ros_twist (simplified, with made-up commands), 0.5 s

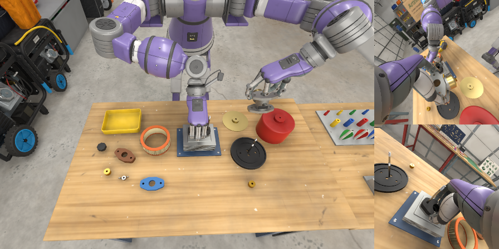R 572 4 87, 0 0 -100, 100 0 0, 39, tips 15 19 124, 21 73 125, 4 73 125, -13 69 122. L 548 194 243, 0 0 -100, -1 100 0, 76, tips 15 -3 125, 23 -95 127, 6 -93 126, -10 -43 56. Base. Camera 939 -57 631, -59 2 -81, 3 100 1

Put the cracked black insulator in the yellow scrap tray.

right_twist: {linear: {x: 0.000, y: 0.000, z: 0.030}, angular: {x: 0.00, y: 0.00, z: 0.00}}
right_gripper: {position: 0.023}
right_thumb: {thumb_x: 0.001, thumb_y: 0.013, thumb_z: -0.003}
right_index: {index_x: 0.000, index_y: -0.010, index_z: -0.002}
right_middle: {middle_x: 0.000, middle_y: -0.007, middle_z: -0.003}
right_ring: {ring_x: 0.002, ring_y: -0.007, ring_z: -0.001}
left_twist: {linear: {x: 0.000, y: 0.000, z: 0.000}, angular: {x: 0.00, y: 0.00, z: 0.00}}
left_gripper: {position: 0.061}
left_thumb: {thumb_x: 0.000, thumb_y: 0.000, thumb_z: 0.000}
left_index: {index_x: 0.000, index_y: 0.000, index_z: 0.000}
left_middle: {middle_x: 0.000, middle_y: 0.000, middle_z: 0.000}
left_ring: {ring_x: 0.000, ring_y: 0.000, ring_z: 0.000}
cmd_vel: {linear: {x: 0.000, y: 0.000}, angular: {z: 0.000}}
